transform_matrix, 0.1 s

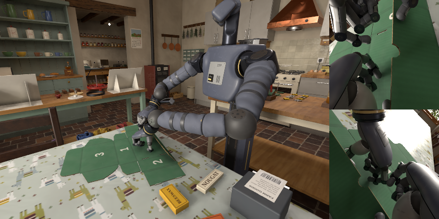R 491 -55 57, 14 9 -99, 86 48 17, 32, tips 15 15 108, 15 80 110, 6 44 74, -10 40 66, -21 39 60. L 526 23 -1, 2 -1 -100, -42 91 -2, 25, tips 16 -19 106, 16 -75 107, 6 -43 74, -10 -40 66, -21 -39 60. Base. Camera 699 727 433, -35 -88 -30, -93 38 -1
right matrix: -0.490 0.860 0.144 0.491 0.872 0.482 0.087 -0.055 0.005 0.168 -0.986 0.057; gripper: 0.032; thumb: 0.015 0.015 0.108; index: 0.015 0.080 0.110; middle: 0.006 0.044 0.074; ring: -0.010 0.040 0.066; little: -0.021 0.039 0.060
left matrix: -0.909 -0.418 0.016 0.526 -0.418 0.908 -0.013 0.023 -0.010 -0.018 -1.000 -0.001; gripper: 0.025; thumb: 0.016 -0.019 0.106; index: 0.016 -0.075 0.107; middle: 0.006 -0.043 0.074; ring: -0.010 -0.040 0.066; little: -0.021 -0.039 0.060
base: 0.000 0.000 0.000

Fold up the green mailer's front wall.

right matrix: -0.491 0.859 0.145 0.498 0.871 0.483 0.088 -0.056 0.005 0.170 -0.985 0.053; gripper: 0.031; thumb: 0.013 0.017 0.108; little: -0.021 0.039 0.059
left matrix: -0.910 -0.415 0.000 0.524 -0.415 0.910 -0.003 0.025 0.001 -0.003 -1.000 -0.022; gripper: 0.032; thumb: 0.016 -0.017 0.109; index: 0.014 -0.083 0.111
